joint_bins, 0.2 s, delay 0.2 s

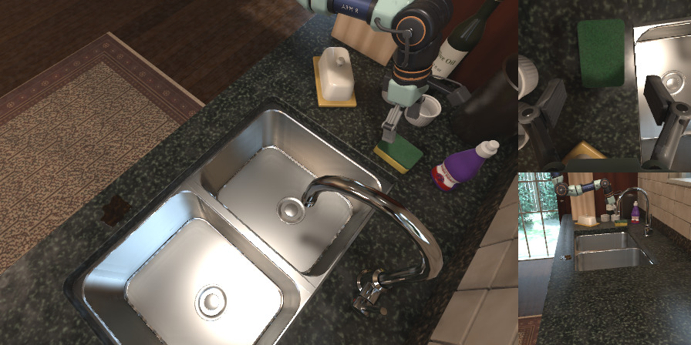R joints 3 8 94 -1 -81 2, 468 -24 308, 35 -3 -94, -9 -100 0, 84. Torso joints 501. Base. Camera 462 -518 836, -27 33 -90, 75 66 2

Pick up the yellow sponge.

128 134 107 128 143 129 223 128 128 128 128
